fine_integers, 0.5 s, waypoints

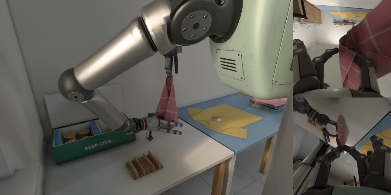R 477 153 404, 0 2 -100, 86 -51 -1, 0, tips 0 -5 146, 23 78 145, 0 8 148, -23 78 145. L 430 156 164, 23 -97 -10, 97 24 0, 16, tips 0 18 145, 23 -99 133, 0 -16 146, -23 -103 129. Base. Camera -312 401 573, 93 -15 -34, -17 -98 -3
47692,15256,40372,-27150,-15467,-84,0,0,-505,14563,2303,7763,14488,0,828,14762,-2303,7787,14540,43047,15589,16399,10938,13939,-9942,1605,0,1791,14492,2303,-9854,13275,0,-1583,14644,-2303,-10277,12893,0,0,0

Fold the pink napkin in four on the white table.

47646,15322,40309,-27199,-15401,-10,0,0,1300,13638,2303,7848,14460,0,-1992,13213,-2303,7912,14463,43026,16417,16410,10994,13968,-9890,1615,0,1792,14526,2303,-10185,12966,0,-1618,14656,-2303,-10269,12902,5,-7,7
